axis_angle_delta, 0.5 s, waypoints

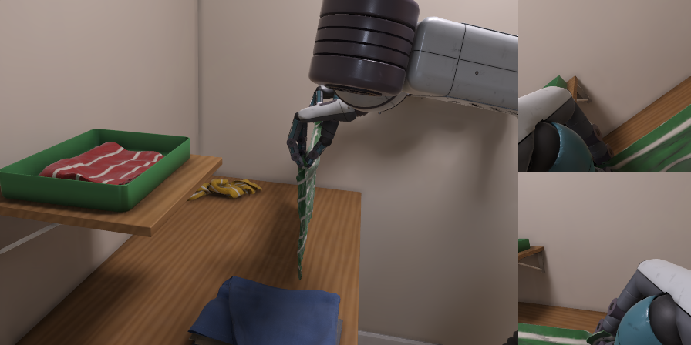R 588 -460 354, 19 61 -77, 97 -1 24, 0, tips 21 46 154, 30 61 154, 6 60 154. L 583 -44 349, 23 6 -97, -97 1 -23, 0, tips 21 -47 154, 31 -63 155, 6 -62 155. Base. Camera 468 974 669, 20 -92 -33, -97 -23 4

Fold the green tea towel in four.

right position: 0.4 -0.1 -3.2; rotation: 0.01 1.00 0.00 1.8; thumb: 0.3 1.7 -0.6; index: 0.0 -1.1 -0.4; middle: 0.0 -0.4 -0.2
left position: 0.4 0.0 -3.1; rotation: -0.31 0.95 0.01 1.4; gripper: 0.0; thumb: 0.2 -1.7 -0.6; index: -0.1 1.2 -0.5; middle: 0.1 0.6 -0.3
base: 0.0 0.0 0.0
